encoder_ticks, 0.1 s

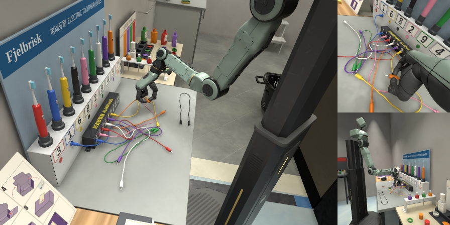R joints -1 13 85 32 -95 -60, 524 120 75, -24 -3 -97, 36 93 -12, 0, tips 22 41 128, 25 67 130, 8 54 75, -13 51 67. Torso joints 773. Base. Camera -314 815 844, 55 -58 -60, -66 -75 11
2040,2197,3010,2416,970,1369,0,22,41,128,25,67,130,8,54,75,-13,51,67,773,0,0,2048

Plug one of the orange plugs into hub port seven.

2015,2150,3078,2370,1065,1580,0,23,52,123,27,58,125,8,53,76,-13,51,67,773,0,0,2048
